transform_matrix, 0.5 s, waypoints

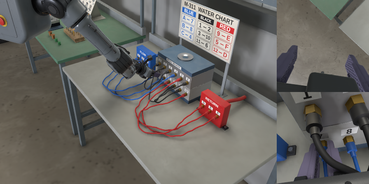R 568 -433 848, 72 -43 -55, -51 -86 0, 18. L 535 396 1439, 0 0 -100, 0 -100 0, 94. Base. Camera -764 -975 1771, 72 36 -59, 44 -90 -1
right matrix: 0.470 -0.512 0.719 0.568 -0.283 -0.859 -0.427 -0.433 0.836 -0.003 -0.548 0.848; gripper: 0.018
left matrix: 1.000 0.000 0.001 0.535 0.000 -1.000 0.000 0.396 0.001 0.000 -1.000 1.439; gripper: 0.094
base: 0.000 0.000 0.000

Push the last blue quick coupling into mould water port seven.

right matrix: 0.479 -0.509 0.715 0.566 -0.285 -0.860 -0.422 -0.432 0.830 -0.001 -0.557 0.847; gripper: 0.029
left matrix: 1.000 0.000 0.000 0.535 0.000 -1.000 0.000 0.396 0.000 0.000 -1.000 1.439
